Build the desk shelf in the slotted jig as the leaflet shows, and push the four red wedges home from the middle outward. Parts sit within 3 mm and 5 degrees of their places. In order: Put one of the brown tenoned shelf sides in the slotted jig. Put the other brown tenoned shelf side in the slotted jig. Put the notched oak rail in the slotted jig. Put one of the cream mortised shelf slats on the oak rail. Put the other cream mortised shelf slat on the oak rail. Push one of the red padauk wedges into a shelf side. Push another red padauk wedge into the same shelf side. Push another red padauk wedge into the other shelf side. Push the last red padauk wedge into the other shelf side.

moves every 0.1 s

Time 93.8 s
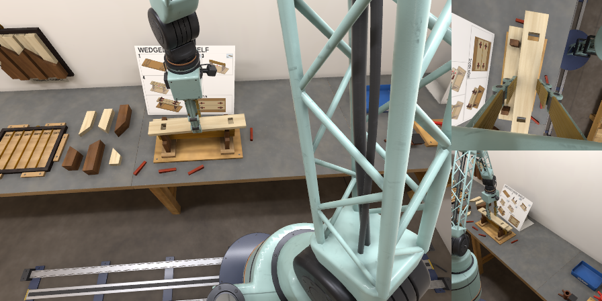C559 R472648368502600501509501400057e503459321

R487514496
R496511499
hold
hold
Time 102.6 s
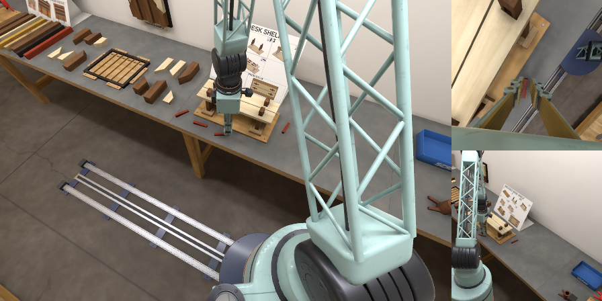C559 R502683385500600500498500400020e511484359

R499516500
R500513500
R500510500
hold
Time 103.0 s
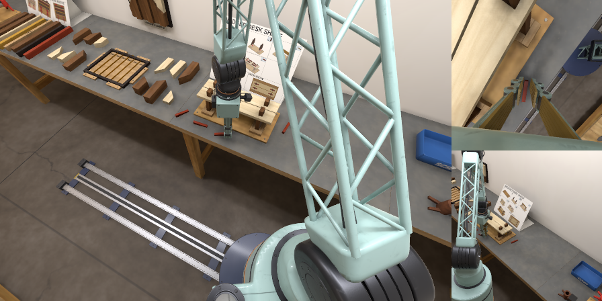C559 R502689385500600500498500400020e510489363

R500502500
hold
R500500500500500500480
hold
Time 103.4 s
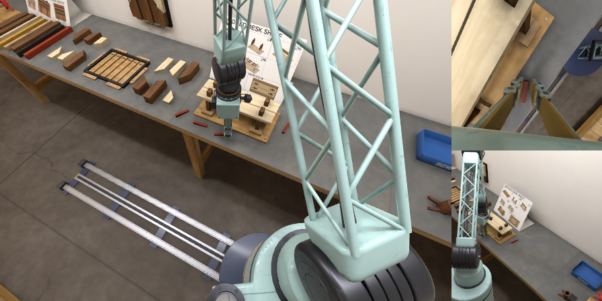C559 R502689385500600500498500400017e510489364

hold
hold
hold
hold
R500487500
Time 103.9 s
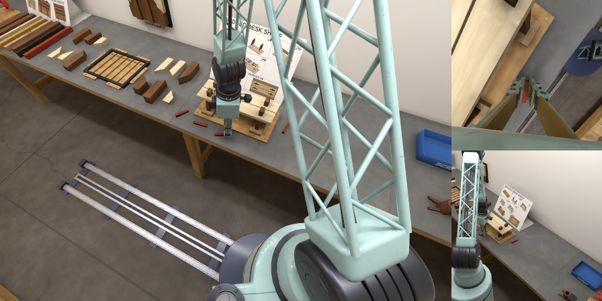C559 R502689385500600500498500400010e510489363

R500472500
R500455502500501500500
R499447508499502500500
R498444518498507500500
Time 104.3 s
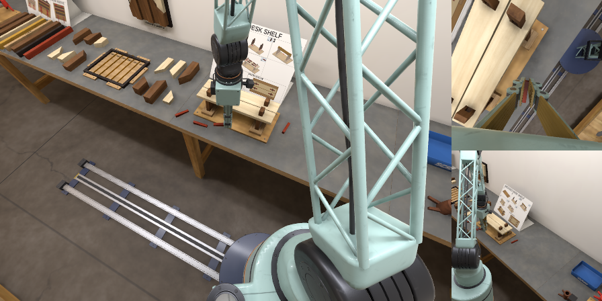C559 R502670387500600501496501400010e514476352

R497448529499512500500
R496456538499517499500
R496463541499519499500
R497472540500519500500
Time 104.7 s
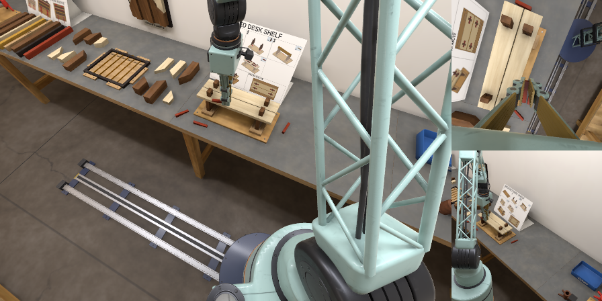C559 R500652402501600499472499404010e520468343

R497483537501517500500
R497500530501513500500
R498516523501508500500
R499526513
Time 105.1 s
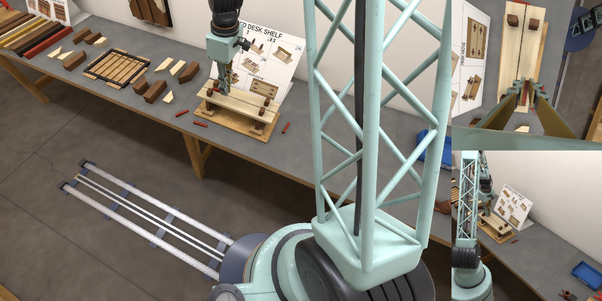C559 R499653413500600498457498410010e520472348

R500527505502501500500
R500523501
R500517500
R500508499
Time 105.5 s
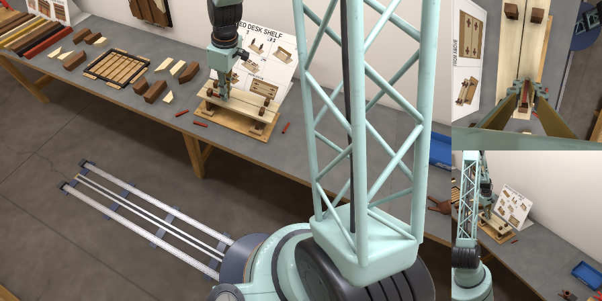C559 R499662414501600500456500410010e518477354

hold
hold
hold
R500501501
R500502501
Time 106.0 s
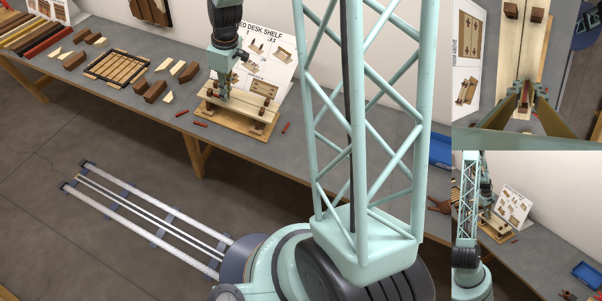C559 R499662414500600500456500410010e518477354

R499502501500501500500
R497502501
R496501502
R495501503
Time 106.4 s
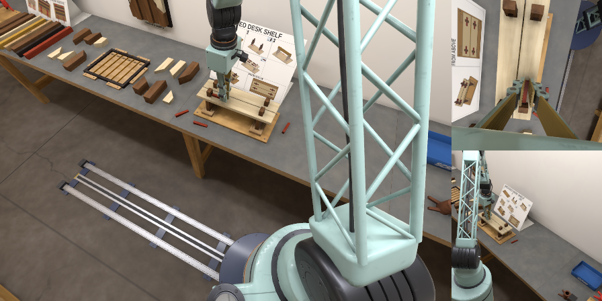C559 R498662414501600500456500410010e517478355

R495500503
R495500502
R494500502
R494500503
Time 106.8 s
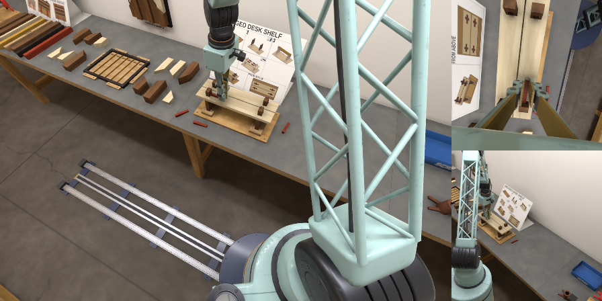C559 R496663415501600500455500411010e516479355

R493500504
R494501504
R495500503
R495500502
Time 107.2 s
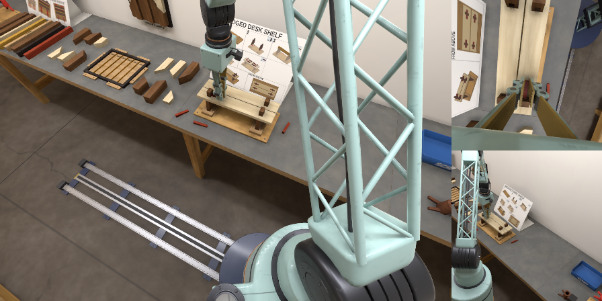C559 R494663417501600500456500410010e514480356

R495500502
R494500502
R494500503
R495500503
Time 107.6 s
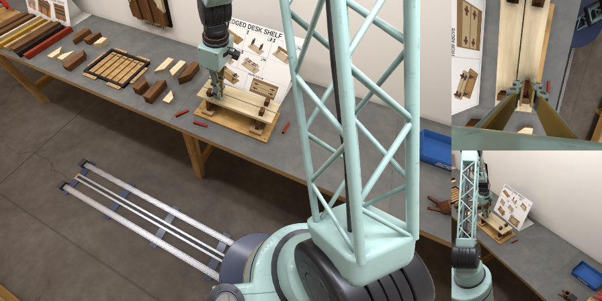C559 R491663418501600500456500410010e513480356

R495500503
R495500502
R494500503
R494500503
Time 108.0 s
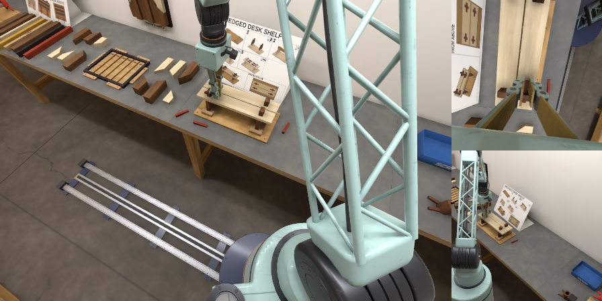C559 R489663419501600500456500410010e512481356

hold
hold
hold
R500500500500500500515
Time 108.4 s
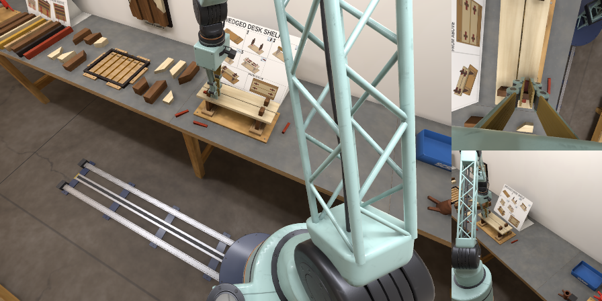C559 R488663419501600500456500410010e511481356

hold
hold
hold
hold
hold
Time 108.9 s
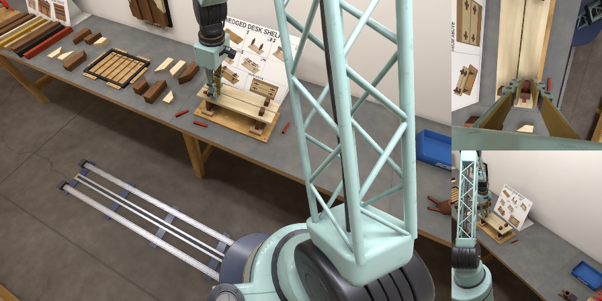C559 R488663419501600500456500410026e511481356

R500485500
R499471500500499500500
R492465498500497500500
R482472498500493500500
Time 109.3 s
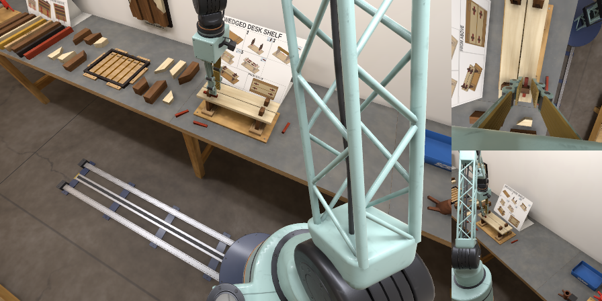C559 R487653419500600501457501410026e512476351

R466488496499483500500
R453503494499472500500
R446518493499465500500
R445524493500462500500
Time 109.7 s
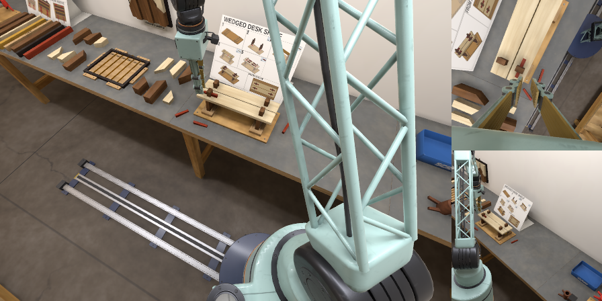C559 R470653417501600500492500400026e503478349

R447528493500462501500
R448532494500464501500
R453535494500470502500
R460535494500477502500
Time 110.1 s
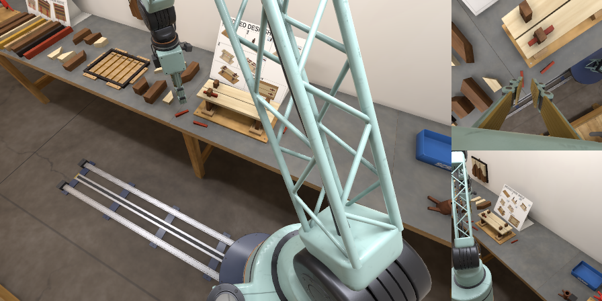C559 R448665414502600499542499409026e487489352

R472533496500486502500
R481530498501492502500
R490525499
R496518499501499502500
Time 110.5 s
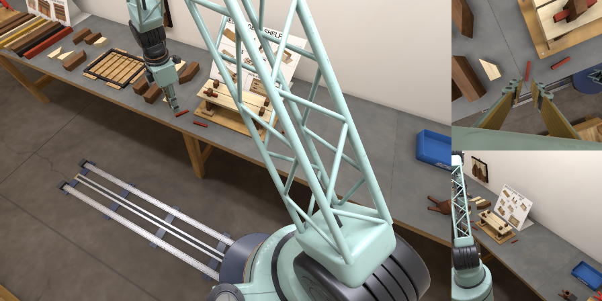C559 R440677413502600500555498416026e478498356

R500510500
R501503500
hold
hold
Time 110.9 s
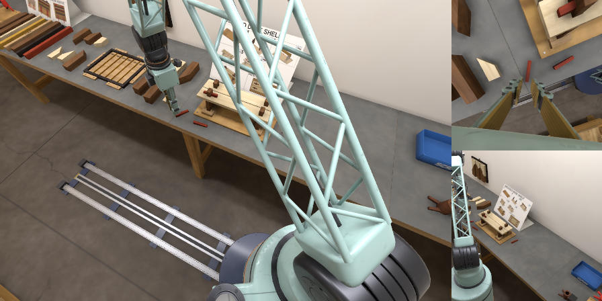C559 R439680413501600500555500416026e478500356

R500507499
R500513499
R500517500
R500516500500500501500
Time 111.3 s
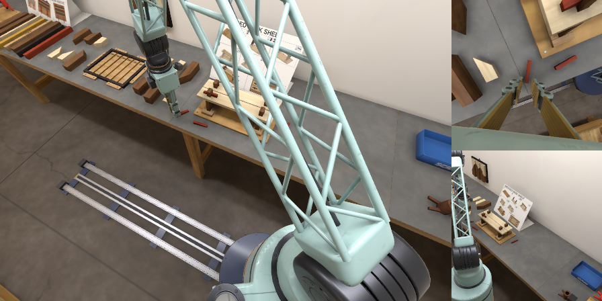C559 R439684412501600500555500416026e476502358

R501513500
R501510500
R500506500
hold
